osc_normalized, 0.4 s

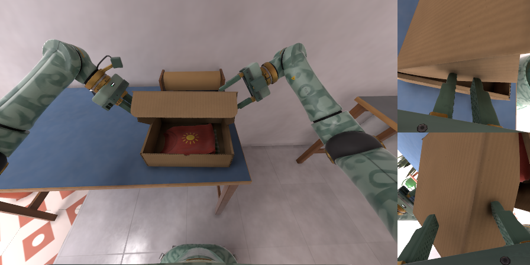R 565 -102 1025, -20 83 -52, -32 -56 -76, 72. L 540 208 993, 0 -61 -80, -100 1 0, 20. Base. Head 0 49. Camera 177 0 1292, 66 0 -75, 0 -100 0

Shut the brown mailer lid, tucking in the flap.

[-0.048, 0.003, -0.042, 0.001, -0.094, -0.002, -0.31, -0.034, 0.000, -0.049, 0.000, 0.000, 0.000, 0.63, 0.000, 0.000, 0.000, 0.000, 0.000]
